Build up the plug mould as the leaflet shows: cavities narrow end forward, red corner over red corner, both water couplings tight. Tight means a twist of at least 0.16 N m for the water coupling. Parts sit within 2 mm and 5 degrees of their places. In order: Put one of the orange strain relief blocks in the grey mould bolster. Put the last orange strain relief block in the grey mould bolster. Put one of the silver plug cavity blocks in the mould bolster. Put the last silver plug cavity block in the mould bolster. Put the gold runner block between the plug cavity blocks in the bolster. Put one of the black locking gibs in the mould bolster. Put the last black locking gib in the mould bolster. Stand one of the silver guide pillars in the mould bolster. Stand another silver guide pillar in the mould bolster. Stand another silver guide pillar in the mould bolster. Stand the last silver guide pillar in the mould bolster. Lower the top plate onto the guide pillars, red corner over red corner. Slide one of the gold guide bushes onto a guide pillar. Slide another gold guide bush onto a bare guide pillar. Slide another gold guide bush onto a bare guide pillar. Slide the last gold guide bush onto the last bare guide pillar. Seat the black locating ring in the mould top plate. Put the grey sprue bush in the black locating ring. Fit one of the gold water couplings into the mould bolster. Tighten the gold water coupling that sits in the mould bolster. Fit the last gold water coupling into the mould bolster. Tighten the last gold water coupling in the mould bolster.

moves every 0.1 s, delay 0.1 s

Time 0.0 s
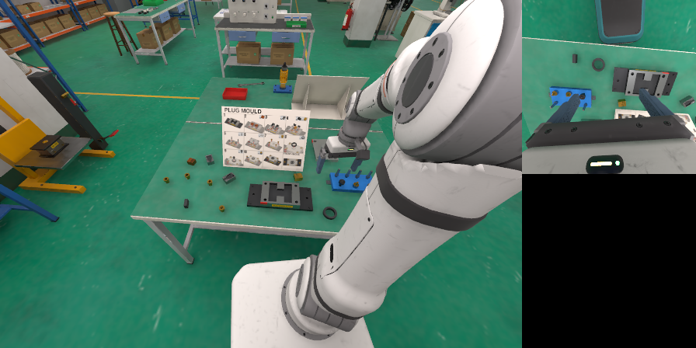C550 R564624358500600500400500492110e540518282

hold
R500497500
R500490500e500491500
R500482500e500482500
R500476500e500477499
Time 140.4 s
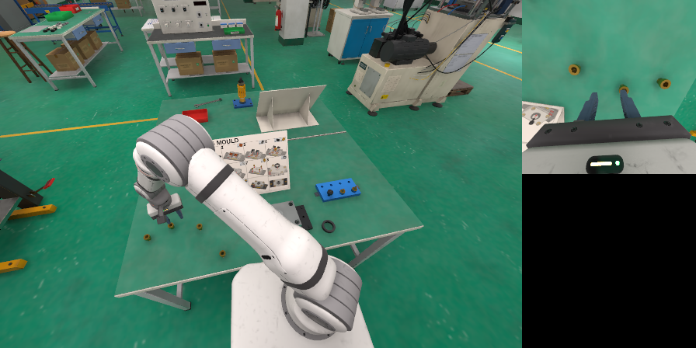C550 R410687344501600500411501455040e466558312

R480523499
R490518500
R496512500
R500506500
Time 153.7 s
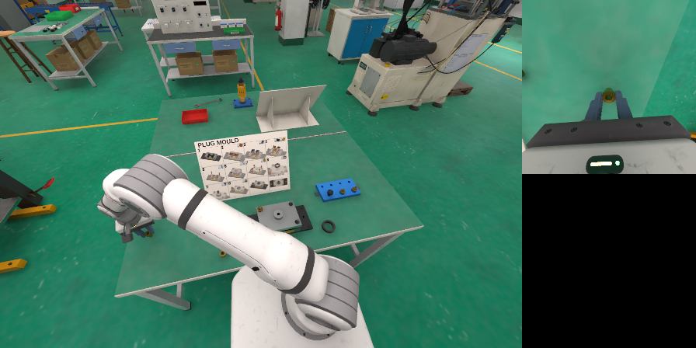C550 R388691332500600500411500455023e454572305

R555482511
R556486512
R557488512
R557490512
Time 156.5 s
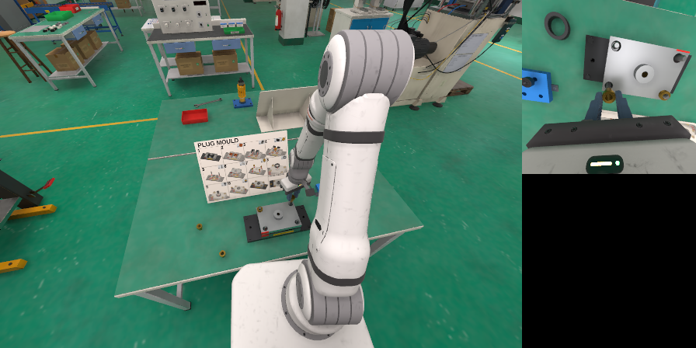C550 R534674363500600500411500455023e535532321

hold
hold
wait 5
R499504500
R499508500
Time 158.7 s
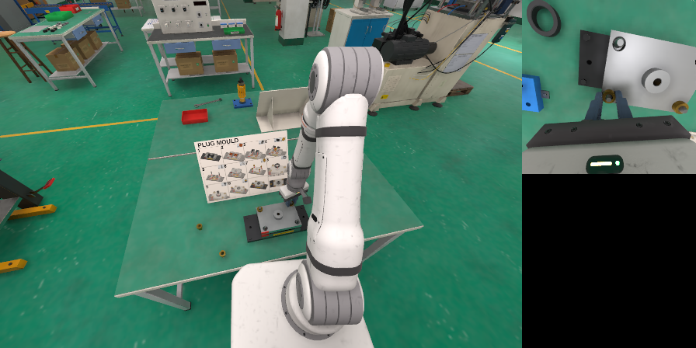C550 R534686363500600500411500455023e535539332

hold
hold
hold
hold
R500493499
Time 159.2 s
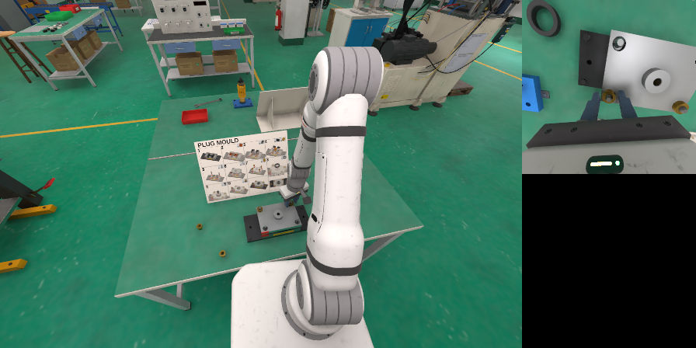C550 R534686363500600500411500455033e535539332

R499486500
R494480501500499500500
R486478503500497500500
R471482507500492500500
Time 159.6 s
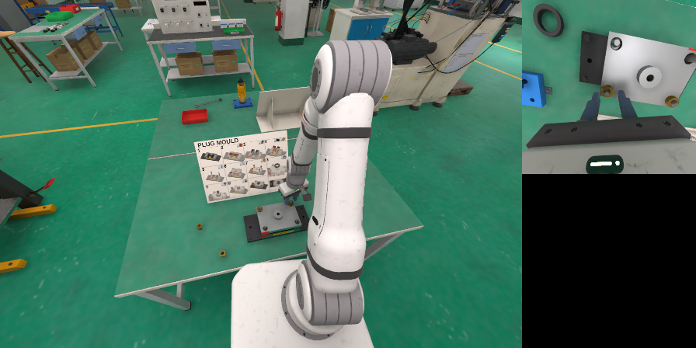C550 R532680363500600500411500454033e534536328

R457487509499487500500
R449494511499484500500
R448497512500483500500
R451499510500484501500
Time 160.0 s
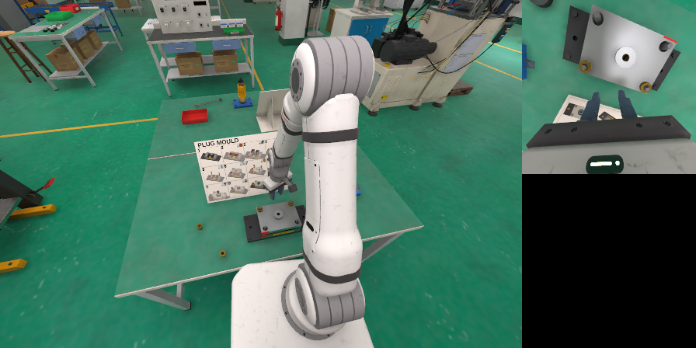C550 R515675367500600500421500438033e526534324

R455499509500486501500
R463499508500490501500
R471499507500494500500
R480499504
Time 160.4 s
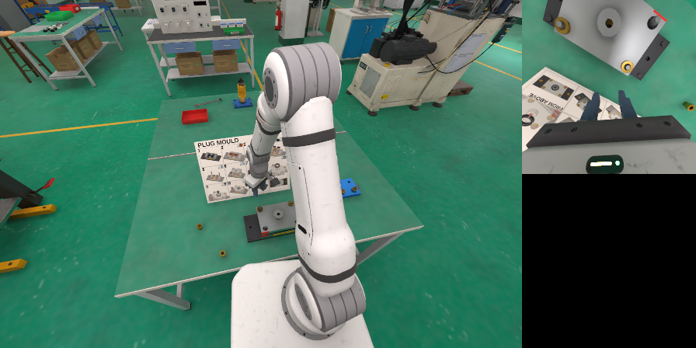C550 R498675371500600500434500425033e516536325

R487500503
R494500501
hold
hold
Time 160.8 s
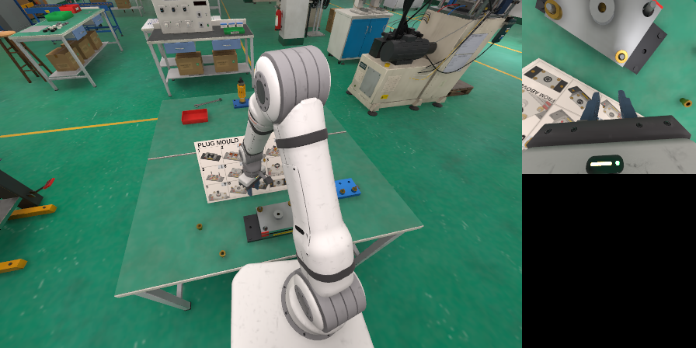C550 R493675372500600500434500425033e513538326

hold
B497500500
B488500500
B475500500
B464500500
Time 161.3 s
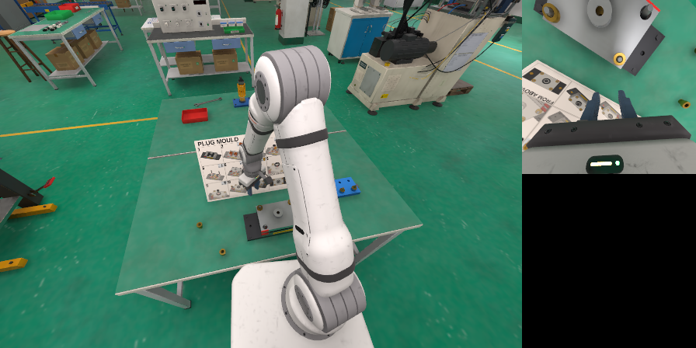C550 R493675372500600500434500425033e513538326

B456500500
B451500499
B452500499
B457500499
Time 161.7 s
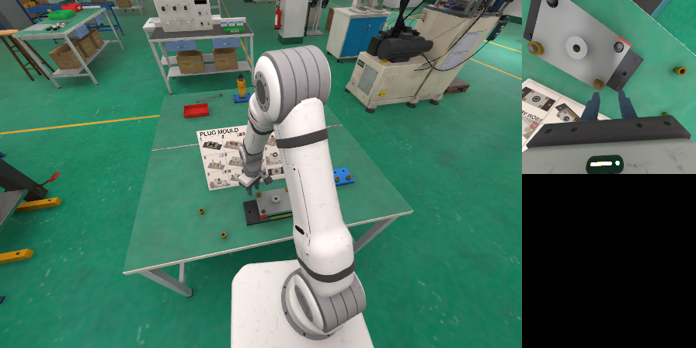C550 R493675372500600500434500425033e512538328

B466500499
B478500499
hold
hold
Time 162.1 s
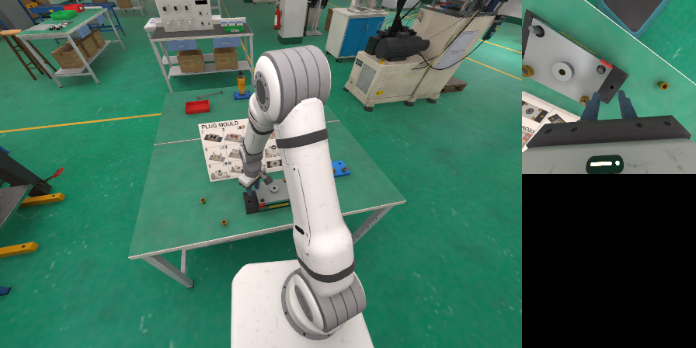C550 R493674372500600500434500425033e512538327

hold
hold
hold
hold
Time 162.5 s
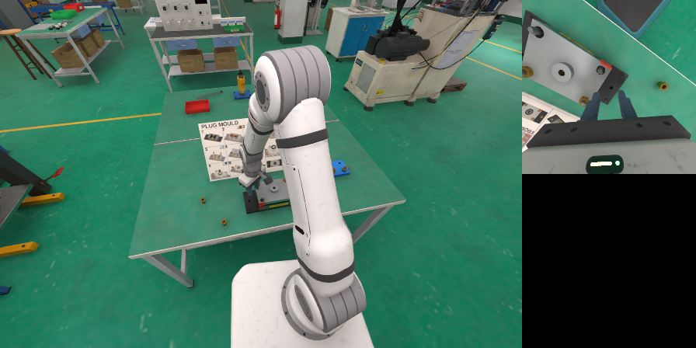C550 R493675372500600500434500425033e513538326

R494503496500500500508 B500500500
R487506490
R475512481
R465517474
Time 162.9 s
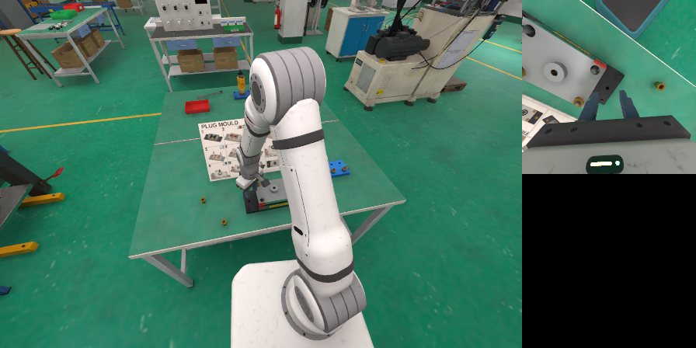C550 R489676369500600500434500425041e511538326

R459520469
R457520468
R458521469
R461522471
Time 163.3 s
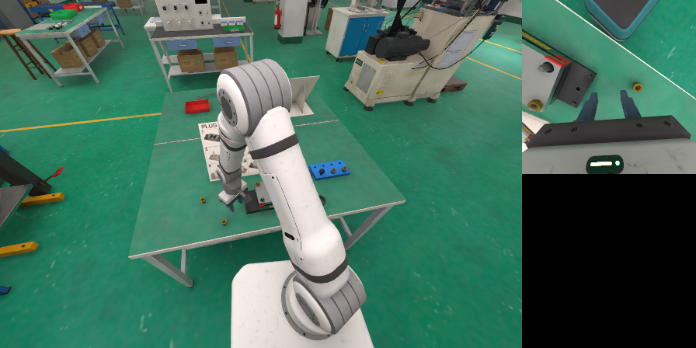C550 R472685357501600500434501425041e499542324

R469522477
R478521483
R488517490
R494512496
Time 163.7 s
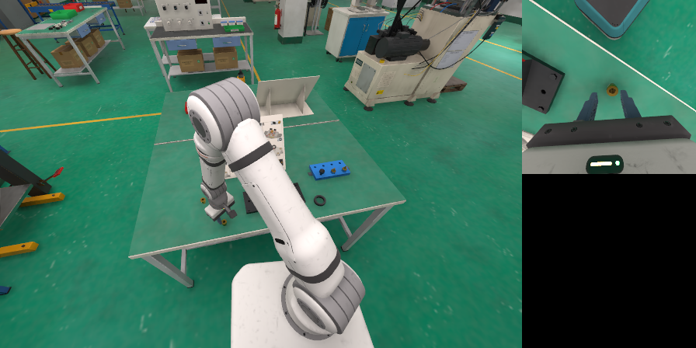C550 R461694348501600500434501425041e486548323

R498506499
hold
hold
hold
hold
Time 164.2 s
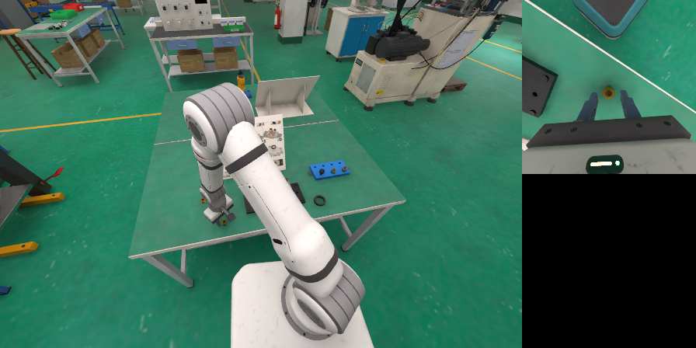C550 R460696347500600500434500425041e484551324

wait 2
R500504500
R501508500
R501509500
R500507500
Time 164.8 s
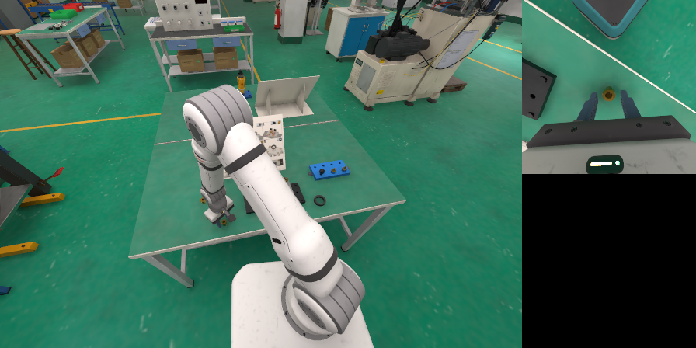C550 R460698347500600500434500425041e483552324

R500504500
R500502500
hold
R500500500500500500460
R500500500500500500460
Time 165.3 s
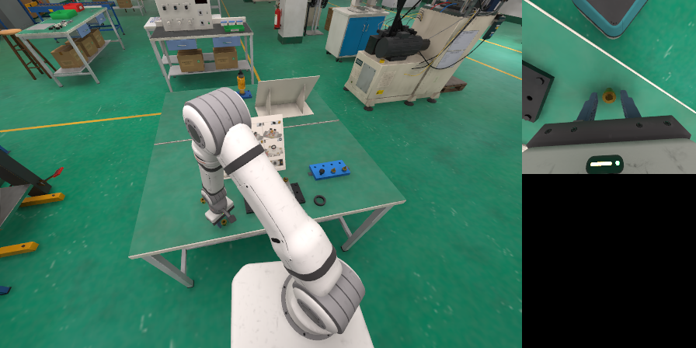C550 R460700347500600500434500425041e482553325

R500500500500500500460
R500499500500500500462
hold
hold
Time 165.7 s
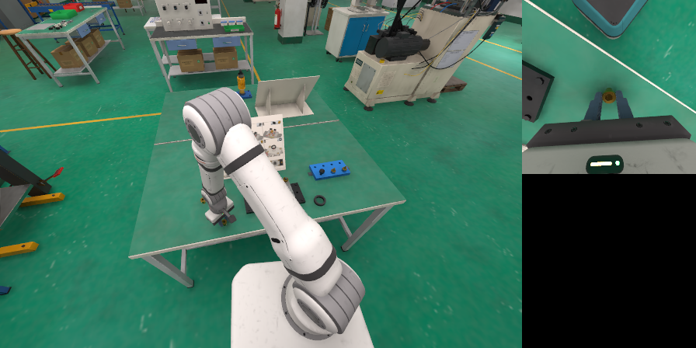C550 R460700348500600500434500425024e482553325

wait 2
R502493500
R506485502
R517475508
R529469514
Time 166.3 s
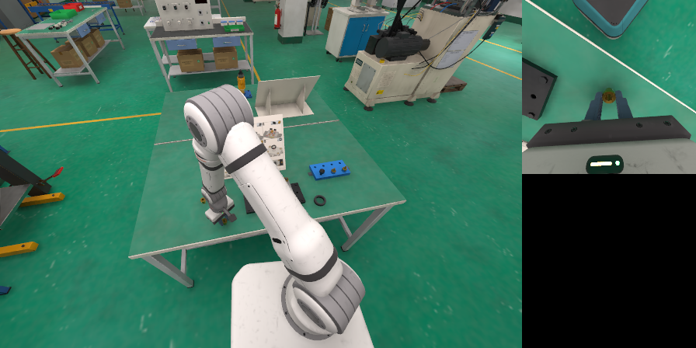C550 R461697348500600500434500425024e484551324

R539468519
R544470521
R546472522500500500500
R546474522
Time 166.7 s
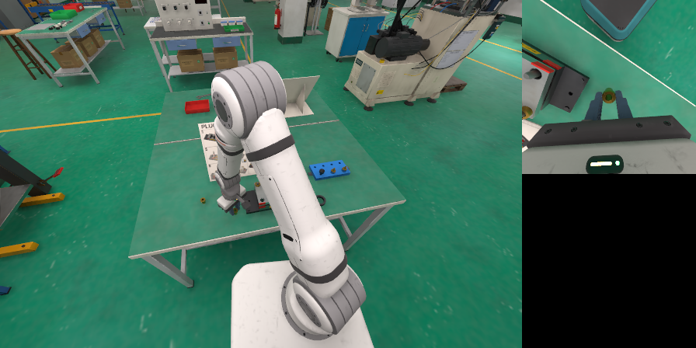C550 R476684355500600500434500425024e499541323

R545476522
R542479521
R536486518
R529493515
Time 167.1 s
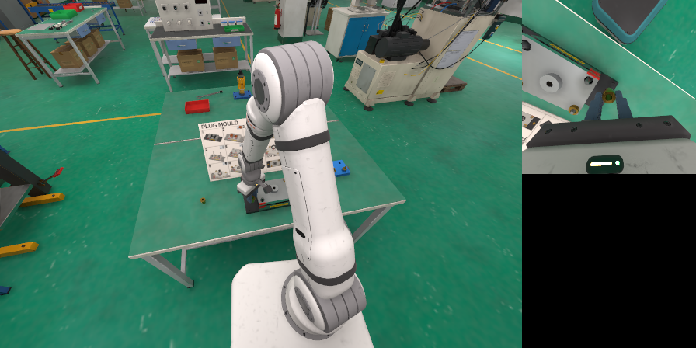C550 R494674364499600500434499425024e513535322

R519501509
R509506505
R503505501
hold
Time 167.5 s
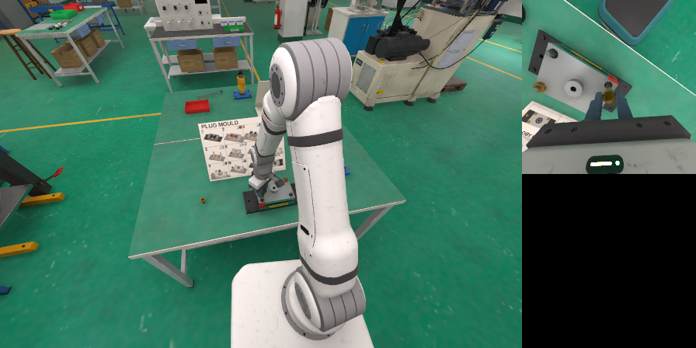C550 R503674368500600500434499425024e518535324

hold
R500500500
hold
hold
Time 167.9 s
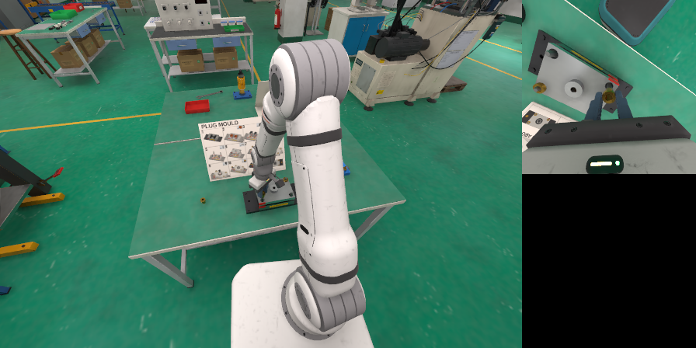C550 R503674368500600500434500425024e518535324

hold
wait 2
R500504499
R499508499501500500500
R499509500
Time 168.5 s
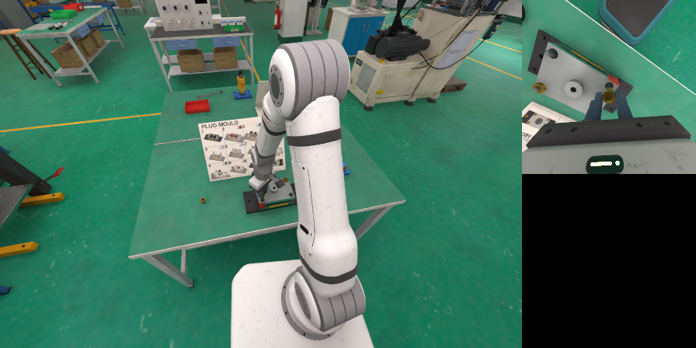C550 R503675368500600500434500425024e518535325

R500508500
R500510500
R500513500
R500515500
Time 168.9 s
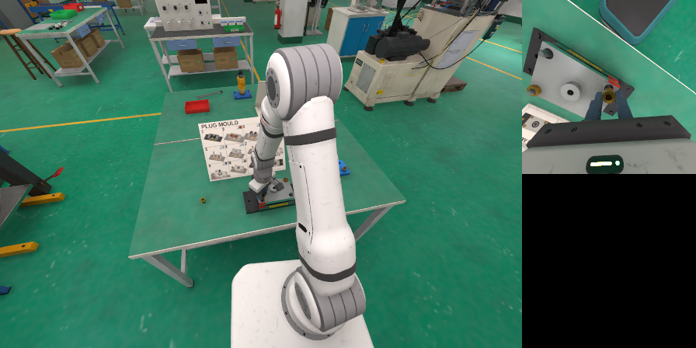C550 R503679368500600501434500425024e517538327

R500514500
R500511499
R500508500
R500504500
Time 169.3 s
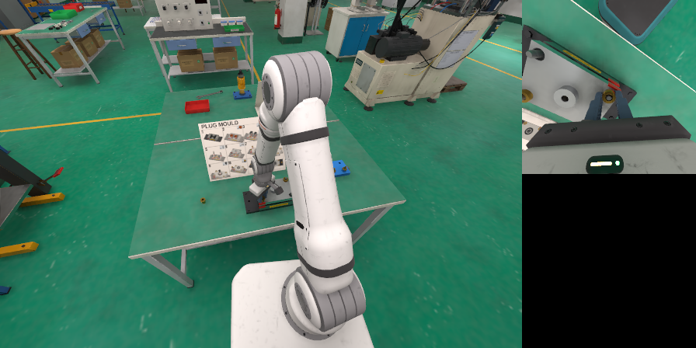C550 R503685368500600501434500425024e515541331

hold
hold
R500500500500500500510
hold
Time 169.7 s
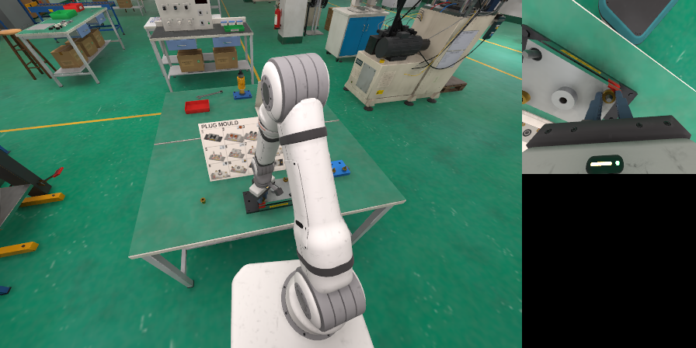C550 R503686368500600501434500425024e515542332

hold
hold
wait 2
R500493499
R499486499500500500507
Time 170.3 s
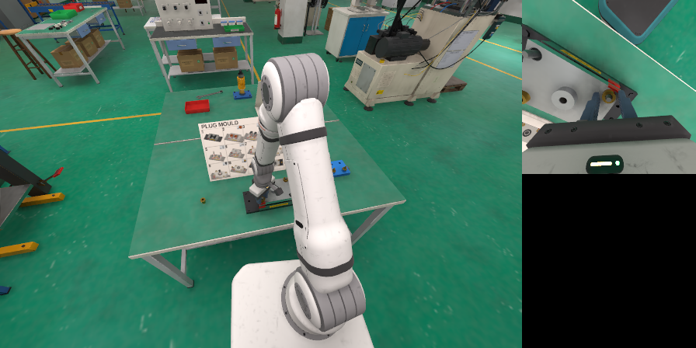C550 R503686368500600501434500425034e515542332

R494478500
R486476502
R471482504
R456491504
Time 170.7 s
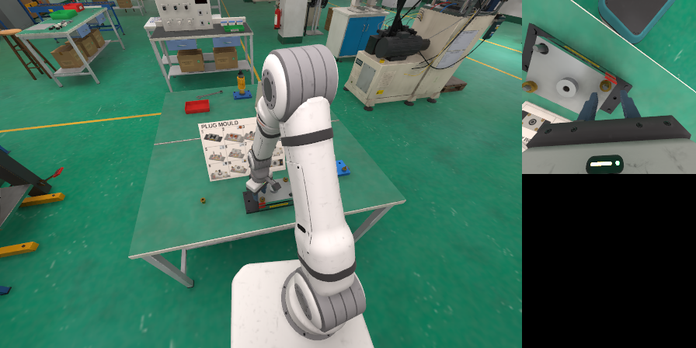C550 R499677369500600501434501425041e515537327

R447500506
R445506506
R446510506
R446511505
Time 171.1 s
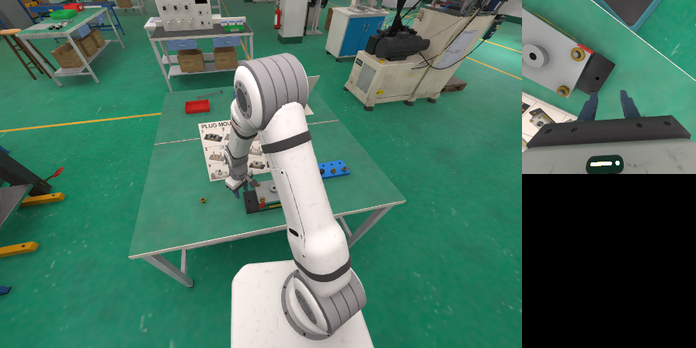C550 R477678371500600501434501425041e505540326

R446511506
R446511506
R447512506
R448514506
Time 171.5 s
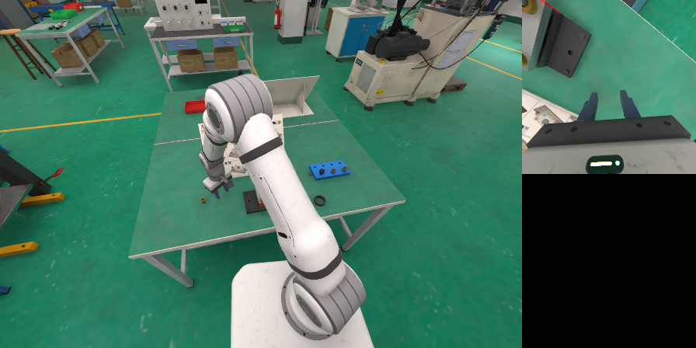C550 R455682373500600501434501425041e492549328

R451517505
R456519505
R467521504
R478520502
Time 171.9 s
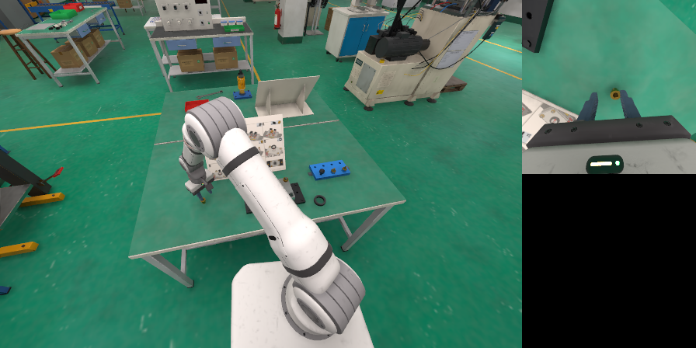C550 R435690376500600501434501425041e480560330

R488516501
R495510501500500500500
R499506500
hold
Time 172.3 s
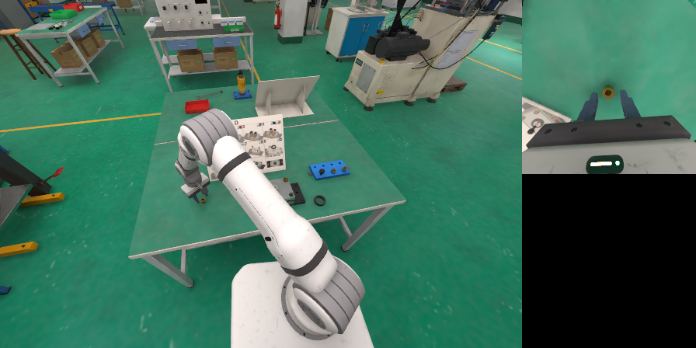C550 R431696376501600500434501425041e475567332

hold
R501499500
hold
hold
hold
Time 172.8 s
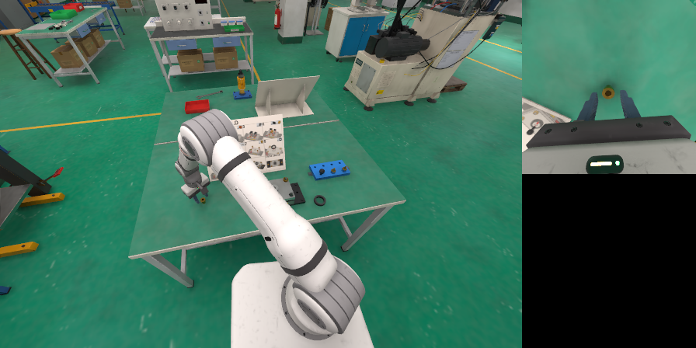C550 R431696376501600500434501425041e475568332

R501504500
R501508500499500501500
R501510501
R501508501
R500504500
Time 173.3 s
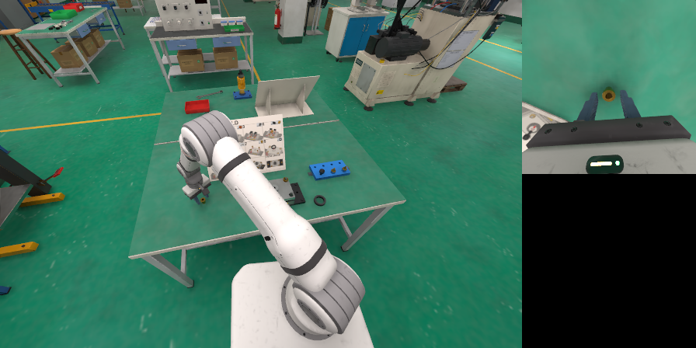C550 R431699376500600499434499425041e474569333

R500501499
hold
R500500500500500500460
hold
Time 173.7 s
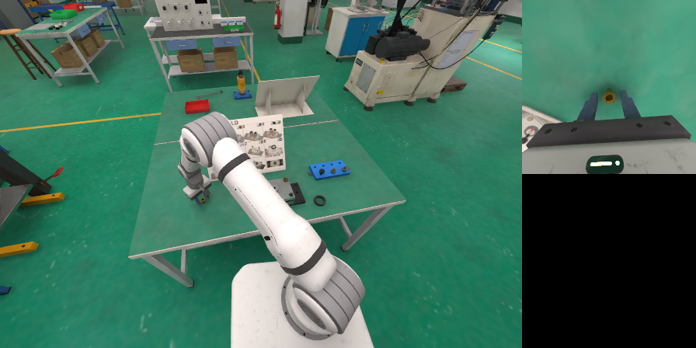C550 R431700376500600500434499425041e474570334

hold
hold
hold
hold
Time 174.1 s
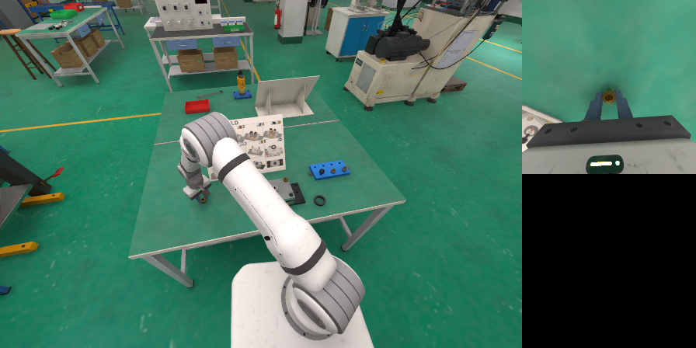C550 R431700376500600500434499425024e474570334

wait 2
R501492500
R504484500
R516473500
R530467499
R542467499
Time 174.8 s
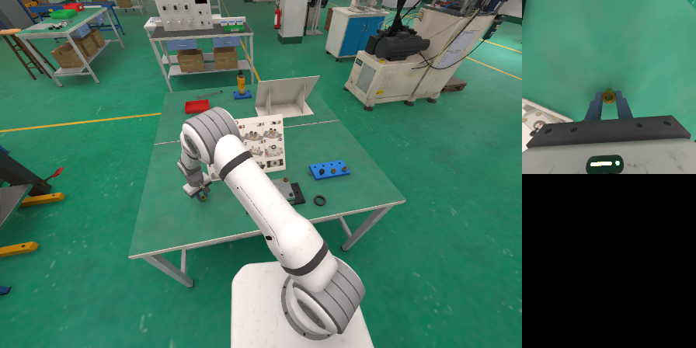C550 R434694376500600500434500425024e477565332

R549472499
R553478499500500499500
R555481499
R556484499
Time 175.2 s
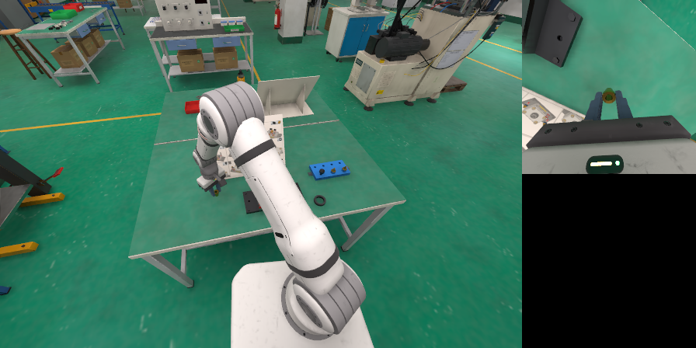C550 R453682376499600500434499425024e490551330

R557486500
R557487500
R557486500
R557486499
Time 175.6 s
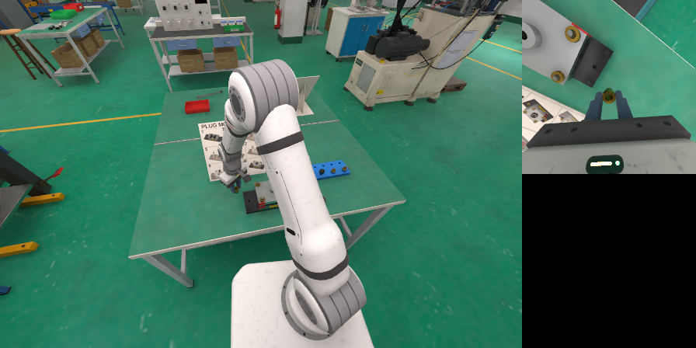C550 R476676376499600500434499425024e504542328

R557487499
R557487499
R557487499
R557489499
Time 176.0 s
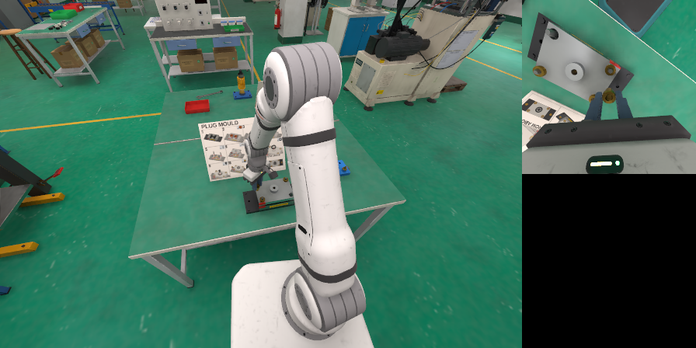C550 R500671375499600500434499425024e518536325

R557492500
R555497500
R551503500
R540511500
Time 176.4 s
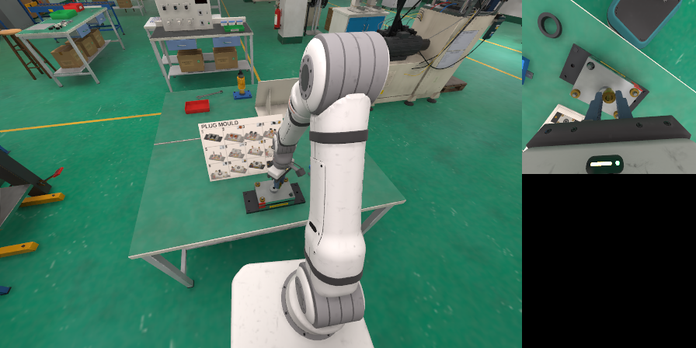C550 R523667375499600500434499425024e530532322

R528517501
R515517501
R506512500
R501506500
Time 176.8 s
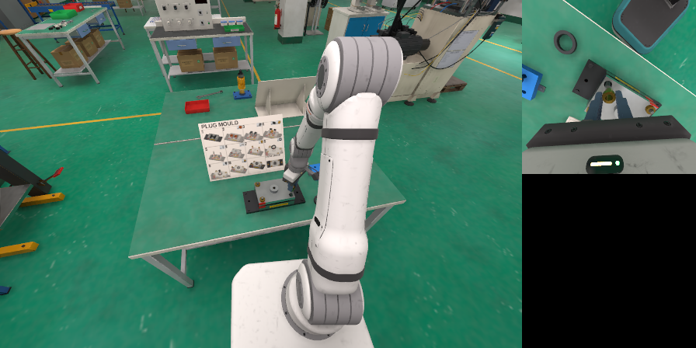C550 R536673375499600500434499425024e536535326

hold
hold
hold
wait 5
R500504500501500500500
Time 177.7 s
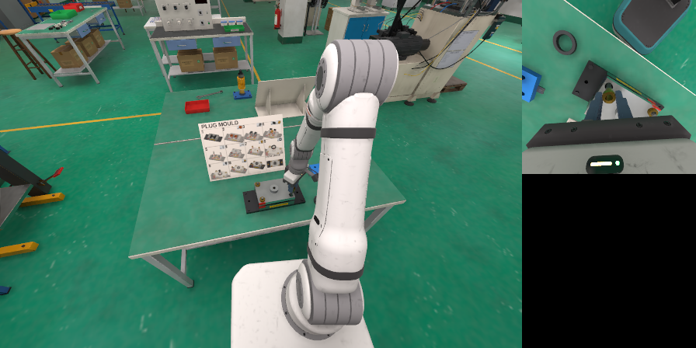C550 R536674375500600500434500425024e536536328

R500508500
R500509500
R500508500
R500510500501500500500
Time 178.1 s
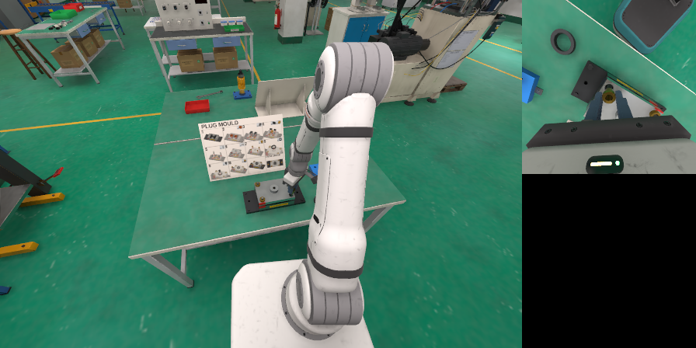C550 R536678375500600500434500425024e536537329

R500514500
R500515499
R500513500
R500511499
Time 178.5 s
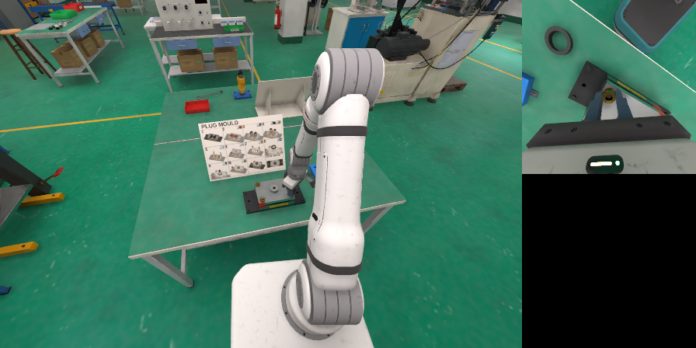C550 R536683375500600501434501425024e536540333

R500508500
R500504500
hold
hold
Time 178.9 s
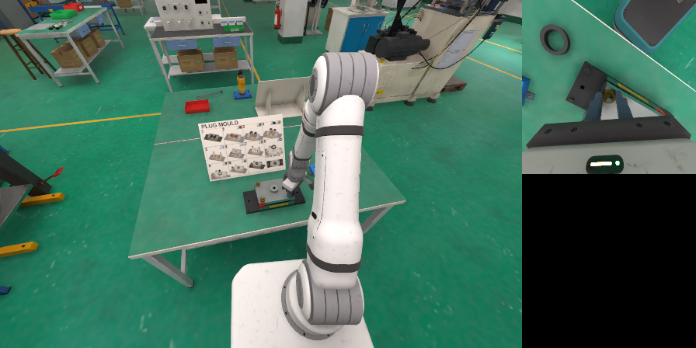C550 R536686375500600501434501425024e536542336

R500500500500500500510
hold
hold
hold
hold
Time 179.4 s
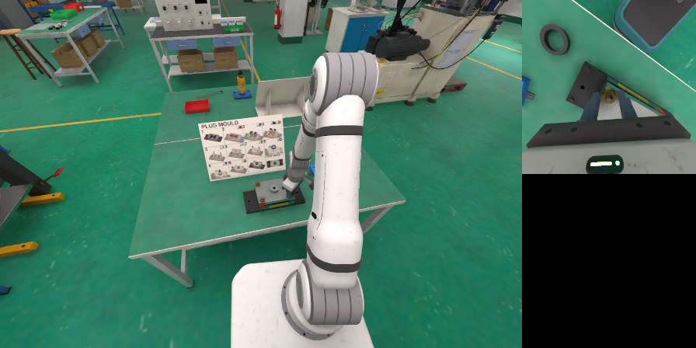C550 R536686375500600501434501425034e536542336

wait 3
R500493499
R501486499500500500540
R506482500
R514485501
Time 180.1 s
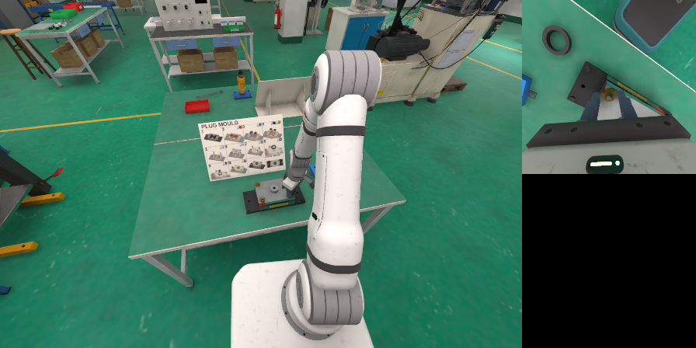C550 R536683375500600501434501425034e536540334

R528496502499500500500
R540508503
R549518503
R551522504
